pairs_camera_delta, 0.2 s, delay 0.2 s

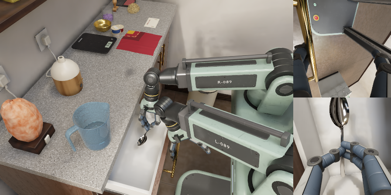R 12 131 980, -5 87 49, -90 -25 35, 0, tips 0 -1 142, 12 5 145, -12 5 144. L 177 228 893, 46 80 39, 85 -28 -45, 126, tips 0 73 145, 12 -72 147, -12 -73 146. Camera 861, 1 -69 -72

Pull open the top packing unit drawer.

R: position x=-5 y=+23 z=+33 rotation rx=+1.8 ry=-0.9 rz=+0.8 thumb thumb_x=+0 thumb_y=+16 thumb_z=-11 index index_x=+0 index_y=-14 index_z=-8 middle middle_x=+0 middle_y=-14 middle_z=-8 | L: position x=+0 y=+0 z=+0 rotation rx=+0.0 ry=-0.2 rz=+0.2 grip=-1 thumb thumb_x=+0 thumb_y=+0 thumb_z=+0 index index_x=+0 index_y=+2 index_z=+1 middle middle_x=+0 middle_y=+6 middle_z=+2
